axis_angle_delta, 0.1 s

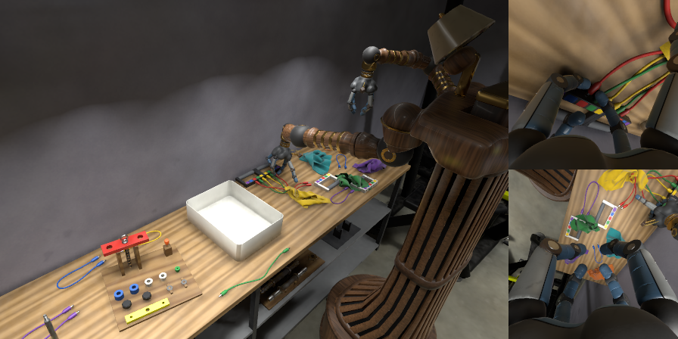R 536 -126 486, 0 0 -100, 98 -20 0, 44, tips 0 -32 178, 31 0 179, 0 31 178, -32 0 179. L 824 143 22, -3 25 -97, -99 -16 -1, 162, tips 0 147 155, 22 1 177, 0 -34 132, -17 0 177. Base. Camera -480 1331 1170, 66 -52 -54, -59 -81 5

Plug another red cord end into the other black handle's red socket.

right position: 0.0 0.0 0.0; rotation: -1.00 0.04 0.03 0.1; gripper: 4.4; thumb: 0.0 0.0 0.0; index: 0.0 0.0 0.0; middle: 0.0 0.0 0.0; ring: 0.0 0.0 0.0
left position: -0.2 0.0 0.0; rotation: -0.97 -0.03 -0.25 0.1; thumb: 0.0 0.1 -0.1; index: 0.0 0.0 0.0; middle: 0.0 0.0 0.1; ring: -0.5 0.0 0.3
base: 0.0 0.0 0.0
